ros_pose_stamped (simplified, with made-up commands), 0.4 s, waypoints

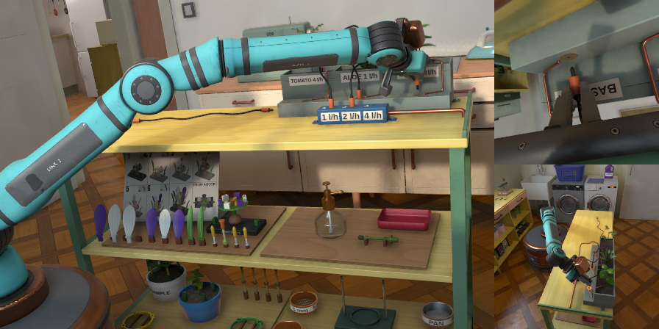R 284 -1160 859, 70 -48 -53, 56 83 0, 12. Camera -1193 -822 1154, 95 9 -31, 4 -99 -14
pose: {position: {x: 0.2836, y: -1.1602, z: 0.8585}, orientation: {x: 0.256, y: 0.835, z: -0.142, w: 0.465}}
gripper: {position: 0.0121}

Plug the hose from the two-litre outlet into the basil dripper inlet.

pose: {position: {x: 0.2816, y: -1.1597, z: 0.8382}, orientation: {x: 0.256, y: 0.838, z: -0.141, w: 0.461}}
gripper: {position: 0.0000}
